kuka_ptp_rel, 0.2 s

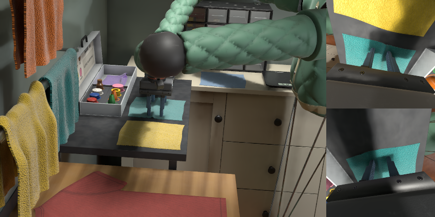R joints 94 45 -116 120 80 -69 -13, 632 -161 13, 0 0 -100, -100 1 0, 33. L joints 86 27 -106 113 79 -75 -3, 632 -20 13, 0 0 -100, 100 -1 0, 33. Torso joints 684. Base. Camera 476 1702 708, 7 -93 -37, -100 -9 4

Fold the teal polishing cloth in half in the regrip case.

R: PTP_REL {A1 0.20, A2 0.13, A3 0.15, A4 0.11, A5 0.23, A6 -0.19, A7 -0.10}
R: GRIP(32.3)
L: PTP_REL {A1 0.17, A2 -0.03, A3 0.17, A4 0.14, A5 0.20, A6 -0.19, A7 0.10}
L: GRIP(32.0)
